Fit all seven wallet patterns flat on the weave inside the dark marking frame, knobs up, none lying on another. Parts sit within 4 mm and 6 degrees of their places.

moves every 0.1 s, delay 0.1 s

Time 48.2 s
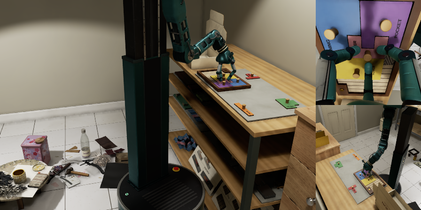C525 R591658673501600499403501524046t500469652i528516652m473516652e530611630

R501479492
R502483484500502500500m503498500
R504491468500504500500i499499500
R506497452500506500500
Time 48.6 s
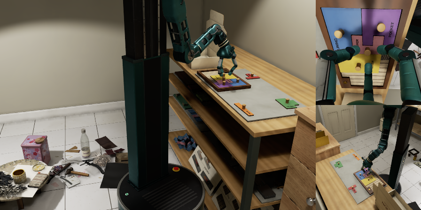C525 R592650669501600500403501525041t500471652i525514652m475514652e529612627

R506500439500507501500
R507500432500508501500
R507500429500509500500
R507500428500509500500
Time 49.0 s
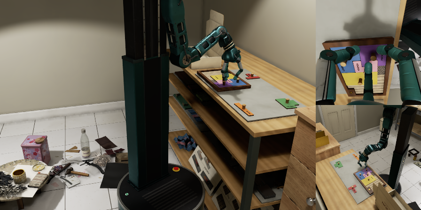C525 R595650642500600500407500536040t500471652i525514652m476514652e523614616

R507500428499509500500
R508500429499509500500
R507501430499509500500
R507502433499509500500
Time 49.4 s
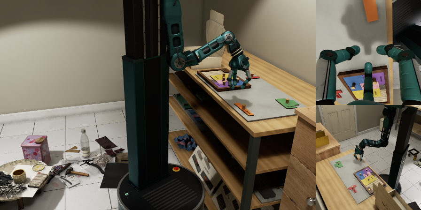C525 R598650611500600501412499548040t500471652i525514652m476514652e521615611

R506507443499508500500
R505512456499506500500
R503514473
R502511487499501499500
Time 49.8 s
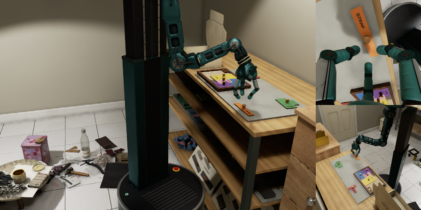C525 R600654589499600501418499557040t500471652i525514652m476514652e523615609

R501506495
R500502499
hold
hold
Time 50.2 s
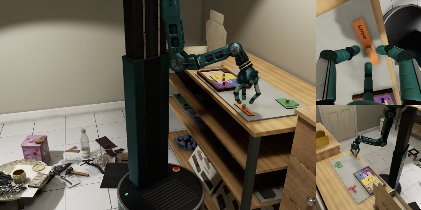C525 R600656587500600500418500557040t500471652i525514652m476514652e522615609

R500508500t500502500i498499500m502499500
R500515500t500508500i493496500m507496500
R499518500t500511500i490494500m510494500
R499516500t500512500i490494500m510494500
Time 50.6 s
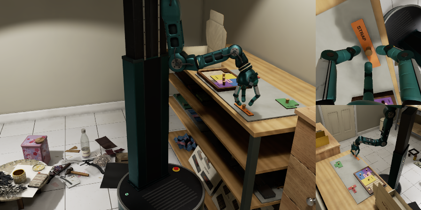C525 R600660587500600500418500557031t500477652i521512652m480512653e521615609

R500510500t500508500i493496500m507496500
Rt500506497i492496496m508495496
Rt500502500i498499500m502499500
R500500500t500502500i497498499m503498499
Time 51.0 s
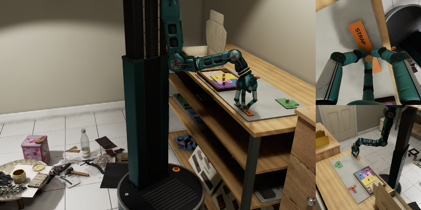C525 R600664587500600500418500557011t500486651i512507652m488507652e521615609

Rt500509496i488493494m512493494
R500499500t500517491i479488486m521488486
R500496500t500517490i478488485m522487484
R500492500t500515492i480489487m520488487
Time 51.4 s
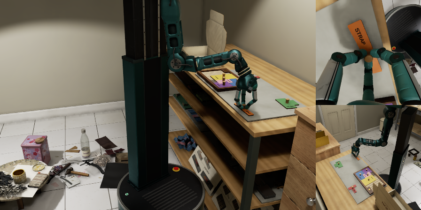C525 R600664587500600500418500557008t500488652i511506652m489506652e521615609

R500486500i481489488m519489488
R500483500t500514493i482489488m518489488
R500485500t500513493
R500490500
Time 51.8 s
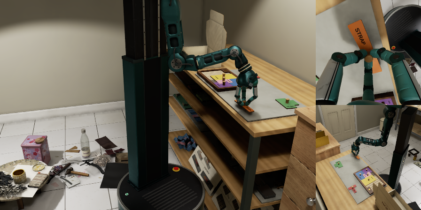C525 R600658587501600500418500557008t500488652i511506652m489506652e522615609

R500495500i483490489m517490489
R500498500
hold
hold
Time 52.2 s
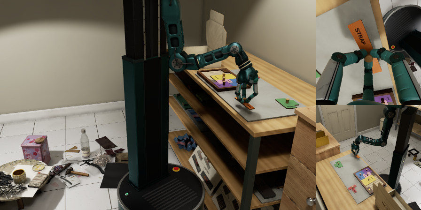C525 R600656587500600500418500557008t500488652i511506652m489506652e522615609

R499495503
R498491507
R495488518
R492487531500501501500
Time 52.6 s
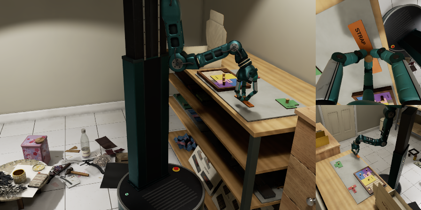C525 R599652591500600500418500557008t500488652i511506652m489506652e522615609

R488491545
R486497555
R484500560
R483500562
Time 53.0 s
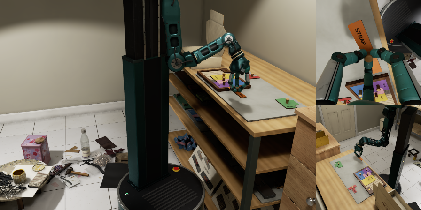C525 R593650613500600499419500558008t500488652i511506652m489506652e518615611

R484500563501501500500
R485500563
R484501563
R484501563
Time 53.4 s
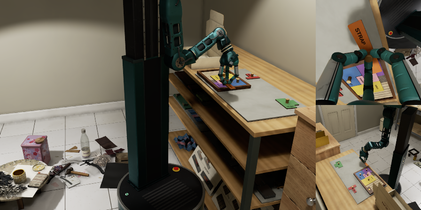C525 R586650639501600499419501559008t500488652i511506652m489506652e520615615

R484500563
R484500563501501501500
R484502562
R485505559
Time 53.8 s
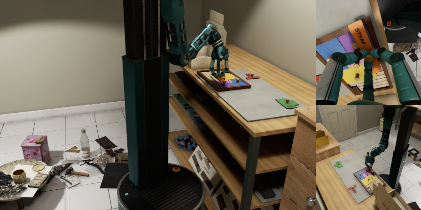C525 R579651666501600500420501559008t500488652i511506652m489506652e526613627

R487511550
R490516539
R494516524
R497512511
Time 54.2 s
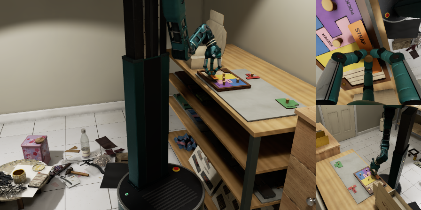C525 R575656683500600499420500559008t500488652i511506652m489506652e528610637

R499506503
hold
R501500500501500500500
hold
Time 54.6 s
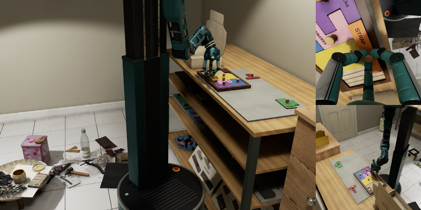C525 R574658684500600500420500560008t500488652i511506652m489506652e528609637

hold
R500501500
R500503500
R500504500
R500504500
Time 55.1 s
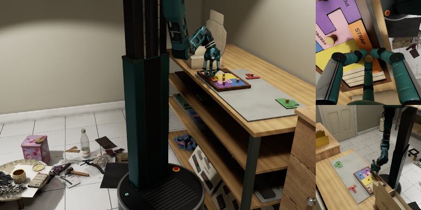C525 R574659684500600501420500559008t500488652i511506652m489506652e528609637

R500504500
R500504500
R500503499
R499502499
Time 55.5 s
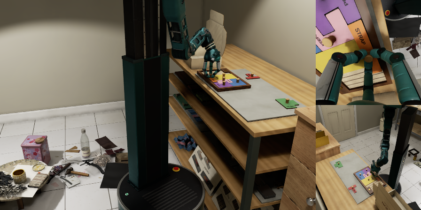C525 R574661684500600501420500560008t500488652i511506652m489506652e528610637

hold
hold
hold
R500500500500499501500t500506497i491495495m509495495
R500501500t500499500i499500500m501500500
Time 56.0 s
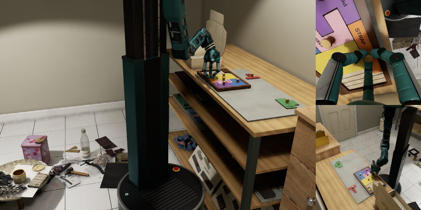C525 R574661684500600501420499559008t500488652i511506652m489506652e528610637

R500501500500500500500i501500500m499500500
R500501500t500499500i501501500m499501500
Rt500498500i502501500m499501500
R500500500i503502500m498501499
R500496500t500490500i509505501m492505500
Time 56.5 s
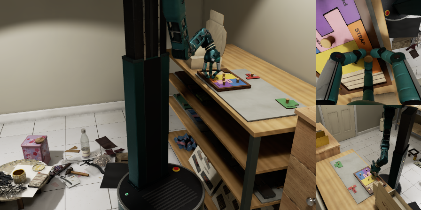C525 R574661684499600501419499559013t500485652i512507651m487507652e528610637

R500491500t500486500i515509501m488507500
R500484500t500489501i511507501m490505501
R500477500501500500500t500495500i505503500
R504469502503502499500
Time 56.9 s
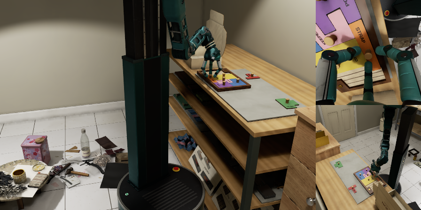C525 R574656684500600501419499559040t500472652i525514652m477514652e528609637

R510464504507505498500i499499500
R523458508515510494500
R537454510522515491500
R548453507527522489500
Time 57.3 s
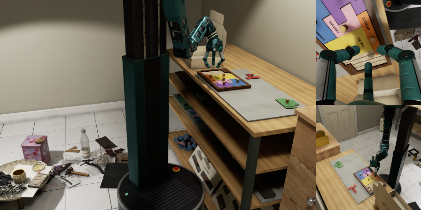C525 R582640687507598517426494567040t500472652i524514652m476514653e532608638

R554456500530528490500
R556461490531532492500
R555467482530534494500
R552477475528536498500
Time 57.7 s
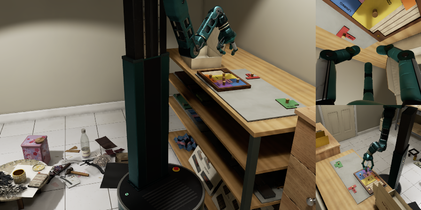C525 R605621686534581548457468584040t500472652i524514652m476514653e540607635

R548486469527537501500
R544494462526538504500
R542499458525539505500
R540500454524540506500
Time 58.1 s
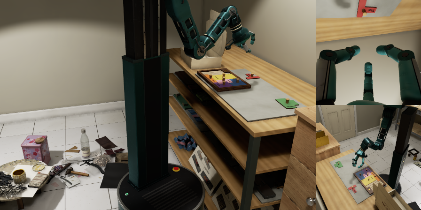C525 R626615672561562550504435576040t500472652i524514652m476514653e546606629

R539500452523540507500
R537499450523540507500
R536498448523541507500
R533498448523541507500
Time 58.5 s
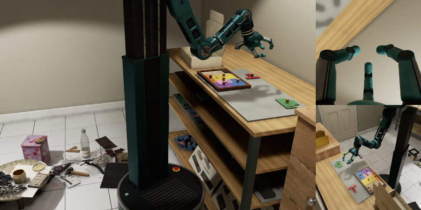C525 R643615651579555528546417533040t500472652i524514652m476514653e554604623

R531499448523540508500
R528501449522540508500
R526501451522540508500
R523501455523539509500
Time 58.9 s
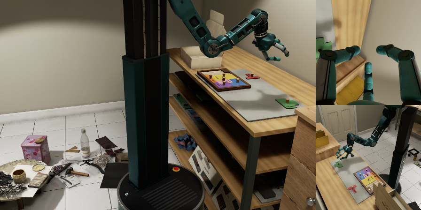C525 R657615628580560498557423473040t500472652i524514652m476514653e564598616

R521501458524539510500
R517501463524538511500
R513502468525537513500
R508504474525536516500
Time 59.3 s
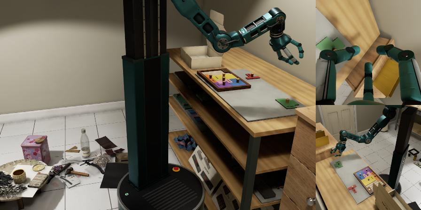C525 R665616610562576480536450421040t500472652i524514652m476514653e575588608

R502506479524535518500
R495508486522533522500
R490509492521529524500
R486507497517523522500
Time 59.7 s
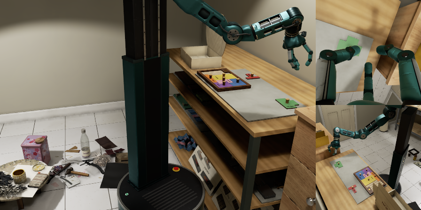C525 R664620602527595486498486401040t500472652i524514652m476514653e585575600

R485506499512517519500
R488504501508510513500
R493502501504505507500
hold
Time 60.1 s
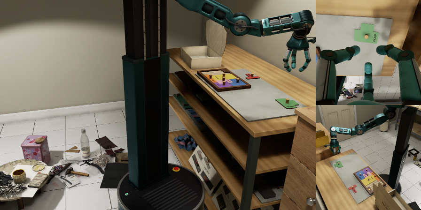C525 R657622603501600500478500403040t500472652i524514652m476514653e588569597

hold
hold
R500502500
R499507500e501506499
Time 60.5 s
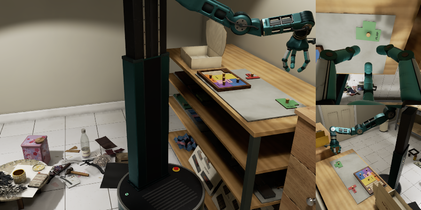C525 R657623603500600500477500403040t500472652i524514652m476514653e588569597

R499514500e501513500
R500520500e501517500
R501523500e501517500
R501520500500500500500e501517500
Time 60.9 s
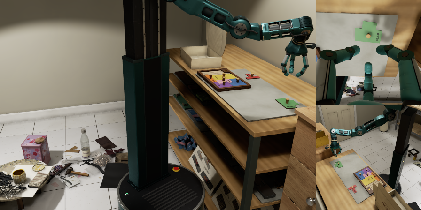C525 R657631603500600500477500403040t500472652i524514652m476514653e588575597

R500518500e501518500
R499518500e500519500
R499518500e500519500
R500517500e500518500
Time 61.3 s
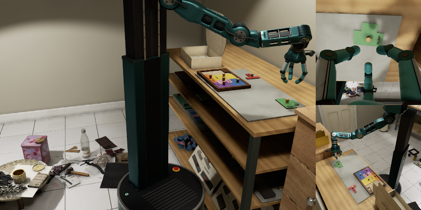C525 R657639603500600500477500403040t500472652i524514652m476514653e588583597

R500518500e501518500
R500518500e501518500
R500518500e500519500
R500518499e500519500
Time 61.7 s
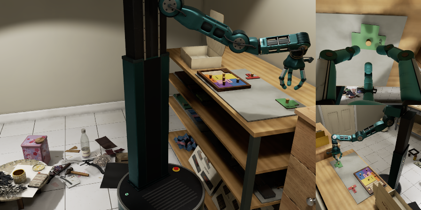C525 R657646603500600500477500403040t500472652i524514652m476514653e588591597

R500519499e500519500
R500519500e500519500
R500517500e500519500
R500513500e500519500
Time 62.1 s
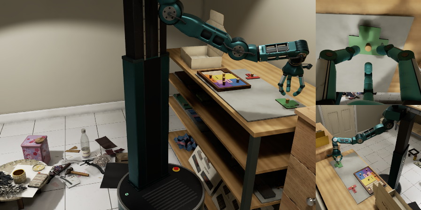C525 R657655603500600500477500403040t500472652i524514652m476514653e588599597

R500507500e501512500
R500501500
hold
hold
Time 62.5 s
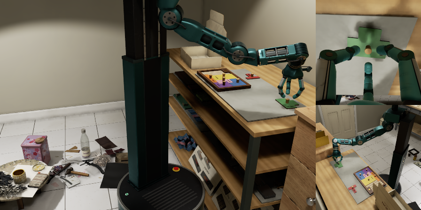C525 R657656603500600500477500403040t500472652i524514652m476514653e588602597

hold
R500508500i499499500m502499500
R500515500t500506501i494497500m507496500
R500518500t500511501i490494500m511494500
R500517500t500512500i490494500m511494500
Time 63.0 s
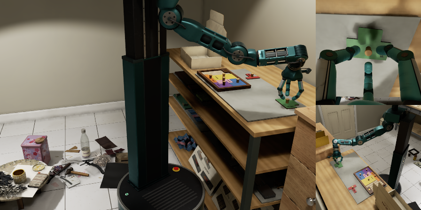C525 R657660603500600500477500403032t500475653i521512652m479512653e588602597

R500511500t500510500i492495500
Rt500507497i492495496m509495496
Rt500502500i498499500m502499500
Rt500503499i496498498m504498498
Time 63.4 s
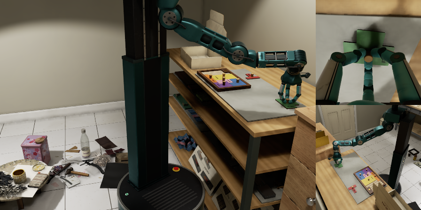C525 R657664603500600500477500403011t500486652i512507652m488507652e588602597

Rt500510496i489493494m512493493
R500499500t500516492i481489488m520489487
R500496500t500516491i481489487m520488487
R500491500t500514492i482490489m518489488
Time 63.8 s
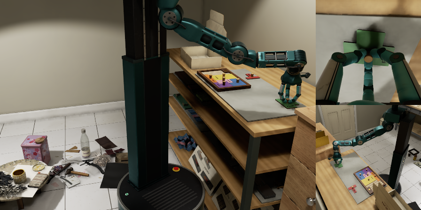C525 R657664603500600500477500403008t500488652i511506652m489506652e588602597

R500487500i483490490m517490489
R500484500t500513493i484491490
R499485500
R499489500
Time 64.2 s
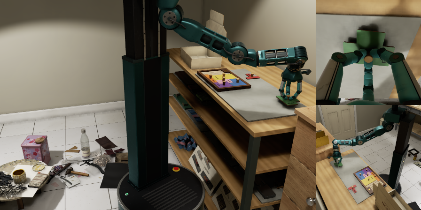C525 R657658603500600500477500403008t500488652i511506652m489506652e588602597

R500494500
hold
Rm516490490
Rt500512493
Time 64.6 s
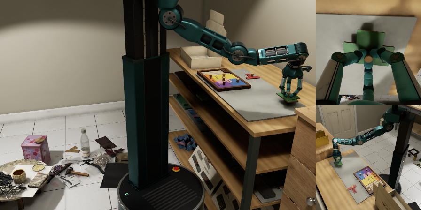C525 R657656603500600500477500403008t500488652i511506652m489506652e588602597

R500499500
R501495500499499498500
R504489500498497496500
R510482501495493490500t500514493i483490489m518490489
R516476502492488483500
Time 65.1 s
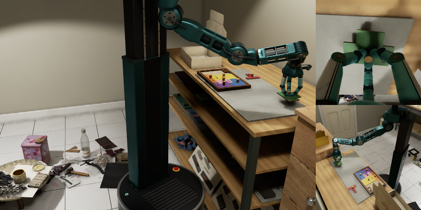C525 R659652603505600498480499402008t500488652i511506652m489506652e588603598

R517478506487481477500
R517481511483475474500
R512485518480471475500
R507487524478468476500
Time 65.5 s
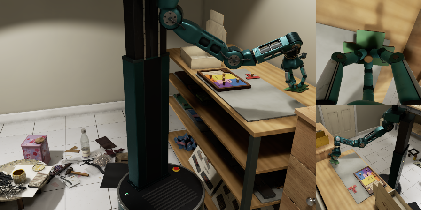C525 R667643606541590485508480402008t500488652i511506652m489506652e583613604

R500491531478466479500
R494493537477465482500
R488497542477464484500
R483500547477463486500t500513493i484491490m517490489
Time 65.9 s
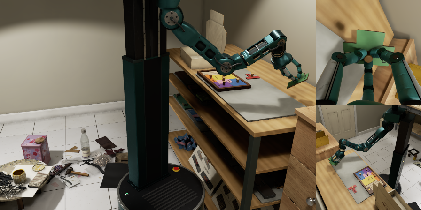C525 R667639620573567488541443428008t500488652i511506652m489506652e574624613

R479500551478463488500
R477499554479462489500
R474499556479462489500
R471499556480462489500
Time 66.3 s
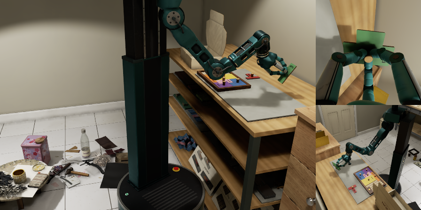C525 R658638643584553514555419479008t500488652i511506652m489506652e565631622

R469499556480463489500
R468499555481464490500
R465501553481464490500
R463502551481464490500
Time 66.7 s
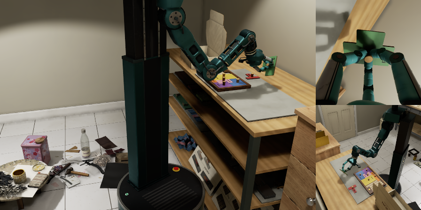C525 R645638668576548544538413531008t500488652i511506652m489506652e557634629

R461502550481464490500
R459501549481464490500
R457501547480462489500
R457500545479462489500
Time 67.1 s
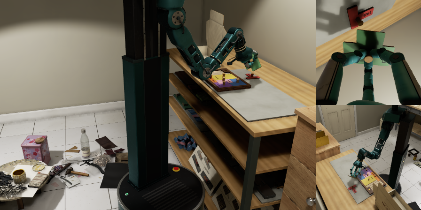C525 R627639690554554565498424565008t500488652i511506652m489506652e551635637

R456501541478462489500
R455503537477462489500
R456505531475463490500
R457507525474464491500
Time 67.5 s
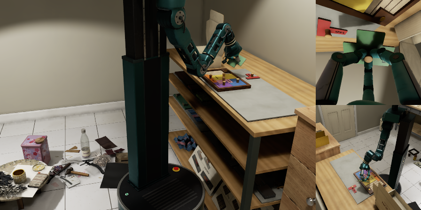C525 R607640707526571566447453571008t500488652i511506652m489506652e547633647

R459509518473465492500
R462511511471465494500
R465514504469467495500
R468517499469470497500
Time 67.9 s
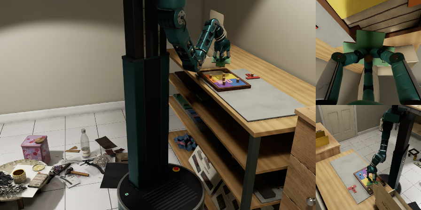C525 R589645713506592539412486546008t500488652i511506652m489506652e541630656

R474523495473476499500
R481526493479482500500
R489523494487489500500
R495516496493495500500
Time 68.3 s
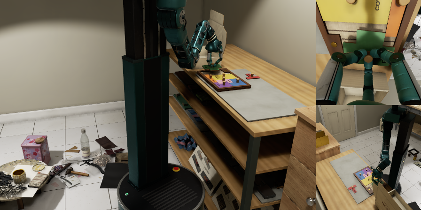C525 R579655710500600504402500517008t500488652i511506652m489506652e536630659

R498508498
hold
hold
hold
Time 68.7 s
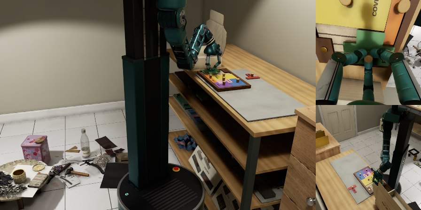C525 R578658709500600500401500515008t500488652i511506652m489506652e536630658

R500501500
R500502500500500499500
R500504500
R500504500
R500504500
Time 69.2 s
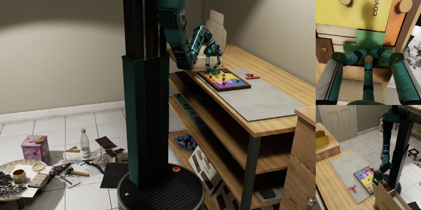C525 R578660709501600500401501515008t500488652i511506652m489506652e535631658

R500503500
R500503500
R499502500
hold
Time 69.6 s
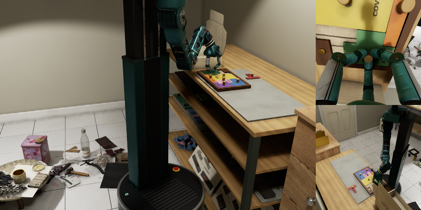C525 R578661709501600500401501515008t500488652i511506652m489506652e535631658

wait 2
R500500500t500507497i492495496m509495496
R500501500t500499500i499500500m501500500
Ri501500500m499500500
Rt500499500i501501500m499501500
